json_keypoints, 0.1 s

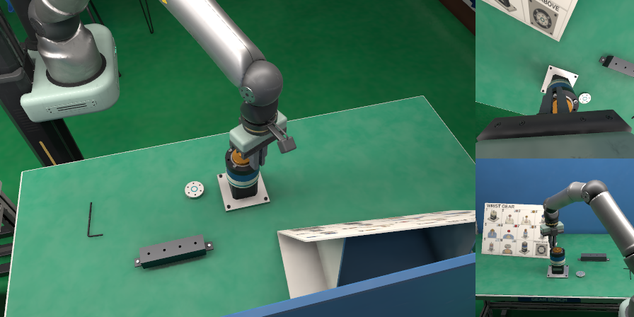R 440 -468 146, 0 0 -100, -91 -42 0, 7. Camera 291 -962 827, 13 60 -79, 97 -23 -2
{"arm": {"points": [439.6, -468.2, 266.1, 452.0, -462.0, 146.1, 427.4, -473.3, 146.0]}}

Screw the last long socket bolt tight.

{"arm": {"points": [438.3, -467.8, 266.1, 447.5, -466.2, 146.0, 427.7, -469.2, 146.1]}}
